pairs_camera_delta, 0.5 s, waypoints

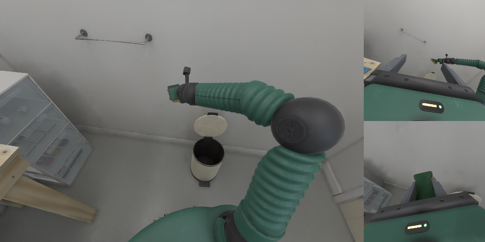R -29 -148 746, -26 -23 94, 95 -25 20, 45. L -461 139 250, 31 -68 66, 92 6 -38, 110. Base. Head -25 50. Camera 1395, 0 -64 -77

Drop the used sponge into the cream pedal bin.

R: position x=+55 y=+72 z=+70 rotation rx=-0.7 ry=+3.5 rz=+3.9 grip=-2 | L: position x=+0 y=+0 z=+0 rotation rx=+0.0 ry=+0.0 rz=+0.1 | base forward=+0 left=+0 turn_left=+0.0
